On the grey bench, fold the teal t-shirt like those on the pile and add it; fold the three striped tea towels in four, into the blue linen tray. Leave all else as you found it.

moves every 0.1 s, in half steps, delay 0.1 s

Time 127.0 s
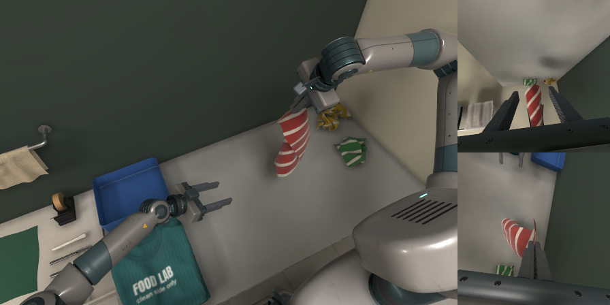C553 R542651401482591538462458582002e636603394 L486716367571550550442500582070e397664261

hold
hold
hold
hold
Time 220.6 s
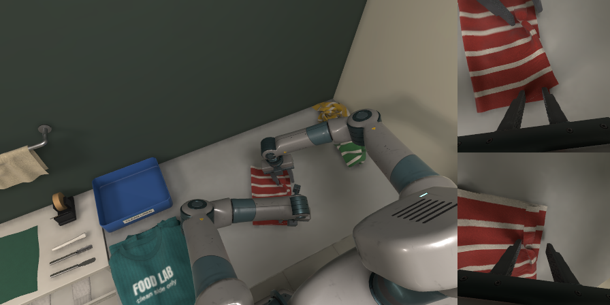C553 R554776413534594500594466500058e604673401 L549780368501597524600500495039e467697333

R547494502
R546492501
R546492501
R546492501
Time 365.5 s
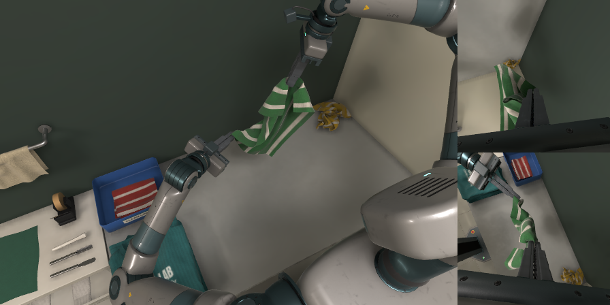C553 R538637413475596510511493599003e637586395 L493677400549536579426469560002e425705288

R510580498497492521500 L467426467468506529500e444352558
R508582497499494522500 L469424468468506529500
R507584494499494522500 L472426467468508529500
R505584494498492523500 L477430469468508529500
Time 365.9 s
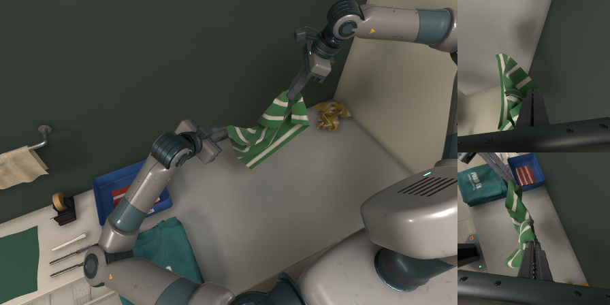C553 R539650413463593507507495600003e647597398 L488665395544557570433469568002e415682297

R504584495496492522500e551572509 L480434473468508529500
R501586494496492522500 L484438477469506528500
R498588490498492523500 L488440479470506526500
R488590483497492525500 L492442481473506525500
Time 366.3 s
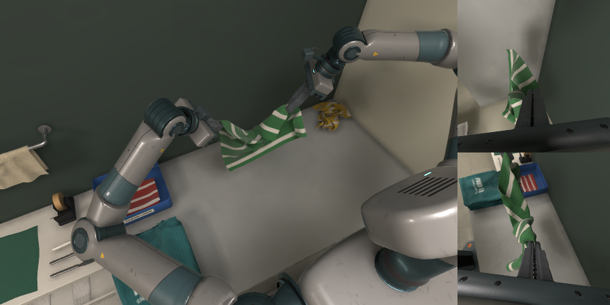C553 R540664413452588504503497600003e655609399 L485655391536574557441471575002e414662307

R477592478499490526500 L492444481474506523500e520394547
R464592472496490527500 L495446482476506522500e516386532
R455590468497492525500 L492448483477504520500e513386519
R449584463497492525500 L494452484480504519500e513388510
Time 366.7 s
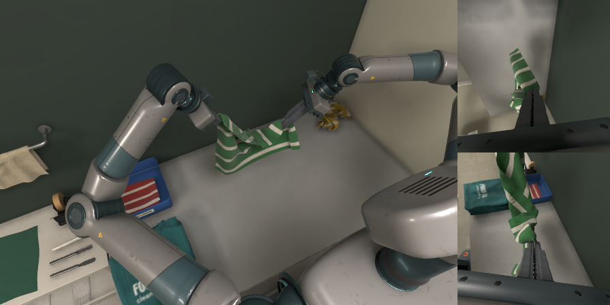C553 R536679410440580500498499600003e661621400 L483646388527586544447476581002e416645314

R444580460498492523500 L493456486481504517500e516396508
R438576458498492523500 L493462486481504517500e520408509
R435576454499492522500 L494464488482504516500e524418511
R434572453499492522500 L494468488483504516500e526432515
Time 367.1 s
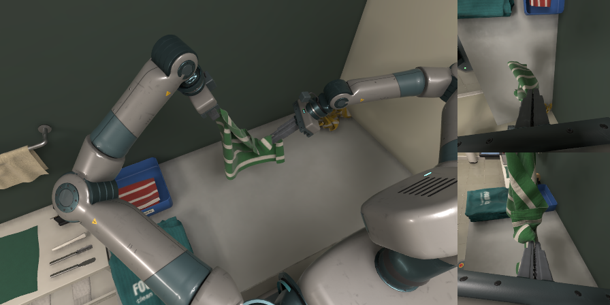C553 R527692404430572496494500600003e659631403 L482640386519592533451480585002e419627316

R431570454499494522500 L496470489483504516500e528438515
R431568454497494521500 L496474489484504515500e528444515
R431564454498494519500 L496476489484504515500e526444510
R440554458499494517500 L497482492488504512500e524452509
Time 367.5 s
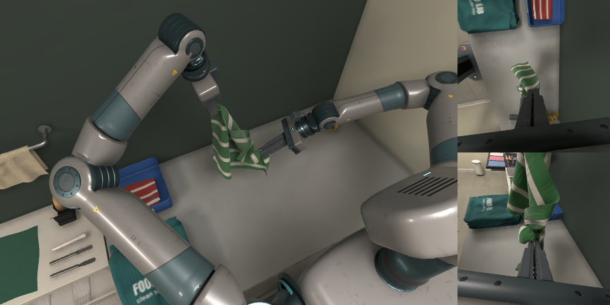C553 R516704397423563492490500600003e652641407 L482635385512596524455484588002e423616318

R452542466500496513527 L497486492490502511500e520460505
R471526477 Le514476504
R486512487
L500496496
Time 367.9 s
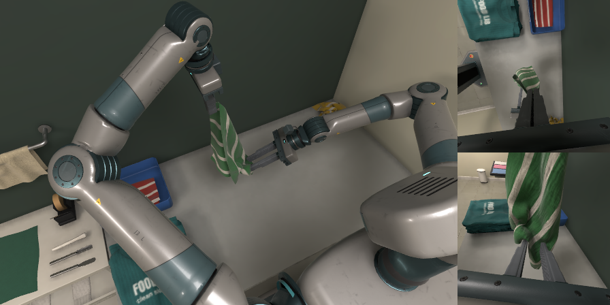C553 R508711393419558490488500599030e645652408 L481633385506598518456486589002e426609318

R500498496500500500510
R504494497
R510492498499500502500
R521490499499500506500 L501498498498500499500
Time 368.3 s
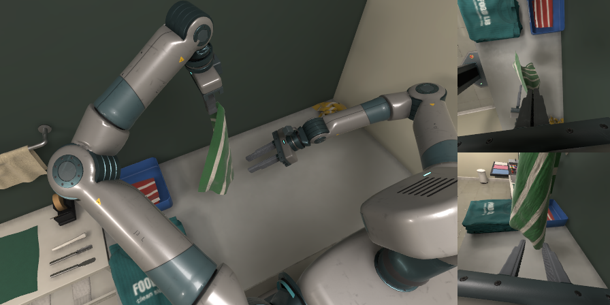C553 R508711392419558490488500599040e645653408 L481633385506598518456486589002e426608318

R534492498498500513500
R552494498498500523500
R563498497496500531500e583514464
R562504496495500538500e575504467 L502498496
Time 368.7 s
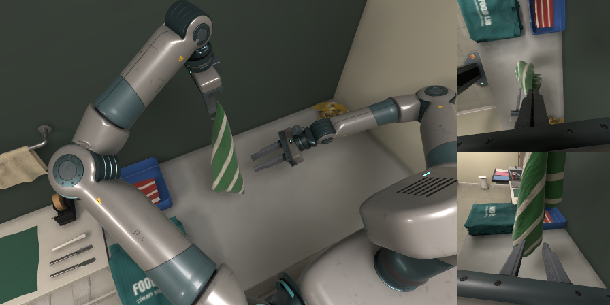C553 R514710393415551490488500599040e652654406 L481633385507598518456487589002e426608319

R551510495496500540500e553498476
R537528493496500540500e526506488
R527544495495500539500e503526495
R519562493495500538500e485546499
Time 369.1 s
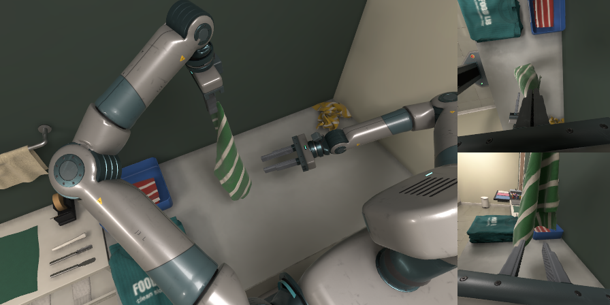C553 R522713393406531489488500599040e663656401 L481633385506598518456487589002e426608319

R515568492495500535500
R511564492498500528500
R508552493499500522500
R503532495498500513500
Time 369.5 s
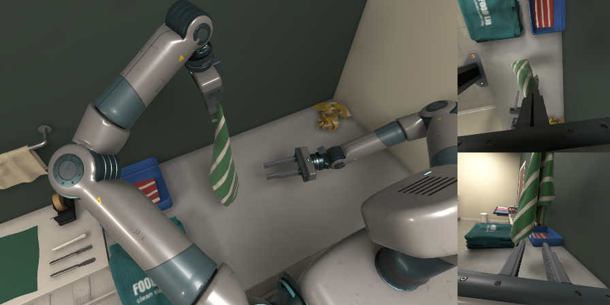C553 R525723392402513488488500599040e661664400 L481633385507598518456487589002e426608319

hold
hold
hold
hold
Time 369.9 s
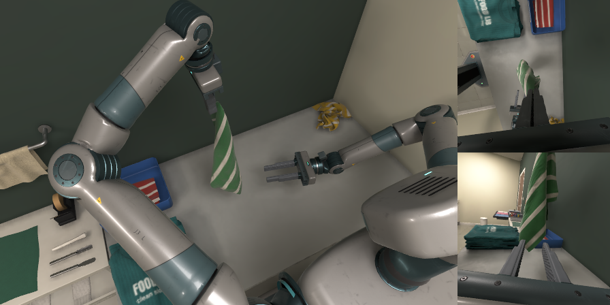C553 R525726392401509488488500599040e659668400 L481633385507598518456487589002e426608319

hold
hold
L498498495
R496496498 L496498494
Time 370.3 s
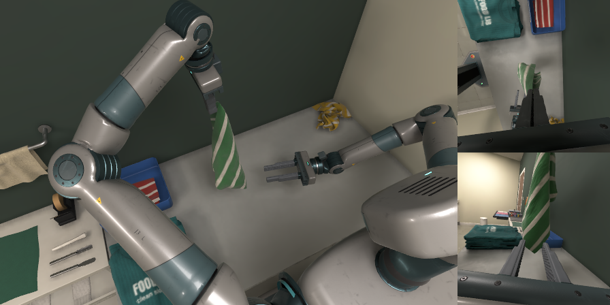C553 R525726392401509488488500599040e659668400 L481633385507598518456487589002e426608319

hold
hold
hold
hold
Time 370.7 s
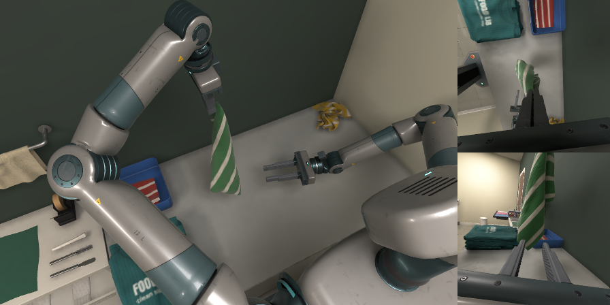C553 R524726392401509488488500599040e659668400 L481633384507598518456487589002e426608318

hold
hold
hold
hold
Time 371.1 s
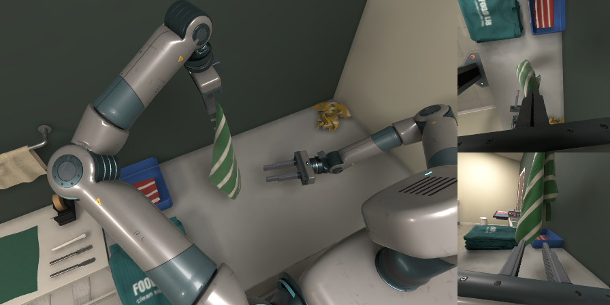C553 R524726392401509488488500599040e659668400 L481633384507598518456487589002e426608318

hold
hold
hold
hold
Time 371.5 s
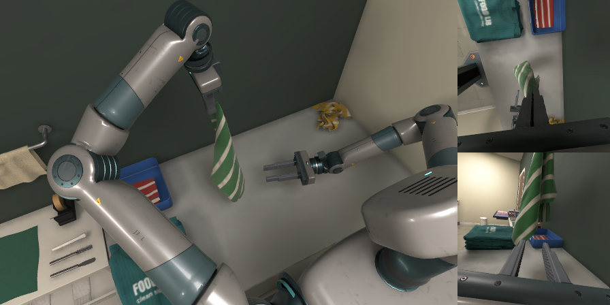C553 R524726392401509488488500599040e659668400 L481633384507598518456487589002e426608318

hold
hold
hold
hold
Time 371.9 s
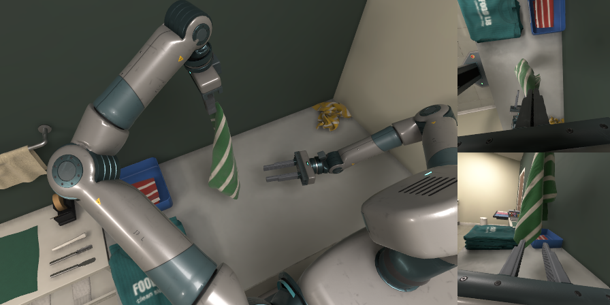C553 R524726392401509488488500599040e659668400 L481633384507598518456487589002e426608318

hold
hold
hold
hold
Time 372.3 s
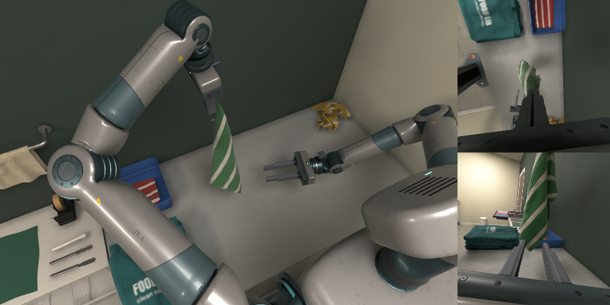C553 R524726392401509488488500599040e659668400 L481633384507598518456487589002e426608318

hold
hold
hold
hold
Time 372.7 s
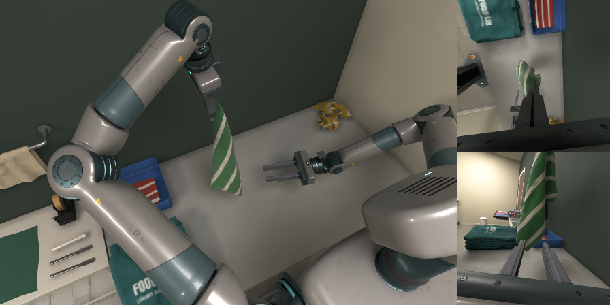C553 R524726392401509488488500599040e659668400 L481633384507598518456487589002e426608318

hold
hold
hold
hold
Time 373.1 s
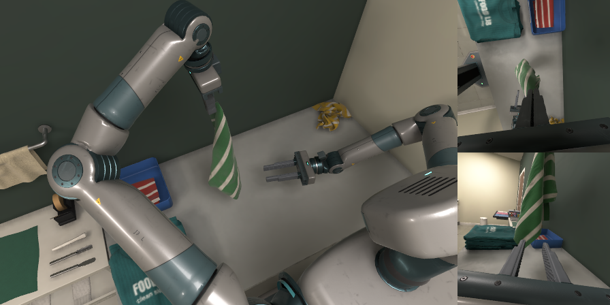C553 R524726392401509488488500599040e659668400 L481633384507598518456487589002e426608318

hold
hold
hold
hold
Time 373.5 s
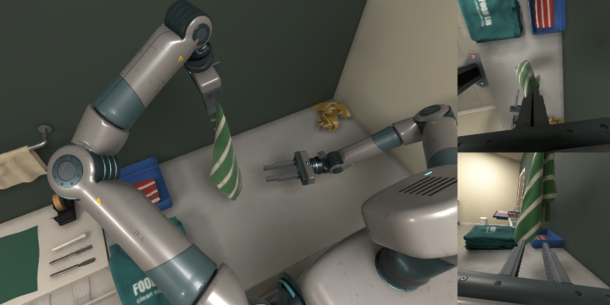C553 R524726392401509488488500599040e659668400 L481633384507598518456487589002e426608318

hold
hold
hold
hold
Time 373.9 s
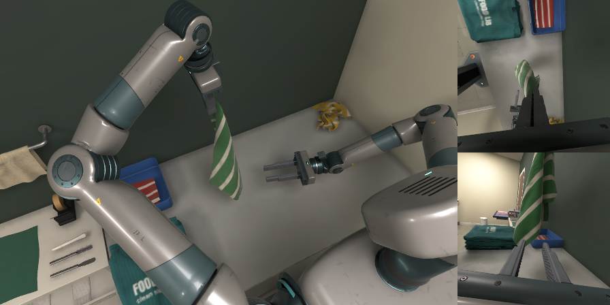C553 R524726392401509488488500599040e659668400 L481633384507598518456487589002e426608318

hold
hold
hold
hold
